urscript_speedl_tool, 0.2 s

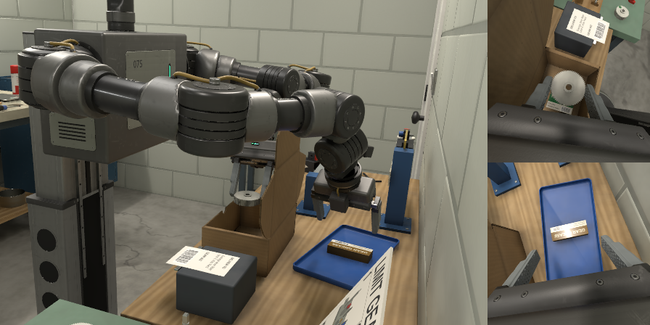R 235 373 904, 24 86 45, 88 0 -48, 108. L 25 337 951, -15 78 -61, -97 0 24, 57. Base. Camera 482, 1 27 96, 100 -4 0

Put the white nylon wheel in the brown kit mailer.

speedl(in_tool([0.050, 0.004, 0.146, 0.01, -0.06, 0.04]), a=5) # right
rq_move(5) # right
speedl(in_tool([0.052, -0.001, 0.122, 0.03, 0.04, -0.02]), a=5) # left
rq_move(132) # left
set_base([0.000, 0.000, 0.00])
